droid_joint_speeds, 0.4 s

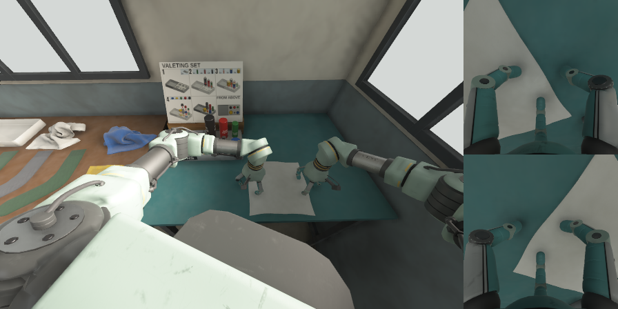R joints 78 26 -106 77 -119 79 100, 550 -157 17, 0 0 -100, -37 93 0, 72, tips 0 -44 147, 38 22 147, -38 22 147. L joints 62 23 -85 97 -150 105 151, 458 78 17, 0 0 -100, -36 93 1, 72, tips 0 44 147, 38 -22 146, -38 -22 147. Torso joints 441. Base. Head 22 50. Camera 99 29 652, 59 24 -77, 38 -93 0

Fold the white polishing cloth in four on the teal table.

[-0.02, -0.01, 0.00, -0.03, 0.00, -0.01, -0.01, 0.50, 0.000, 0.000, 0.000, 0.000, 0.000, 0.000, 0.000, 0.000, 0.000, -0.01, 0.00, 0.00, -0.02, 0.00, -0.02, -0.01, 0.49, 0.000, 0.000, 0.000, 0.000, 0.000, 0.000, 0.000, 0.000, 0.000, 0.000, 0.000, 0.000, 0.000, 0.00, 0.00]
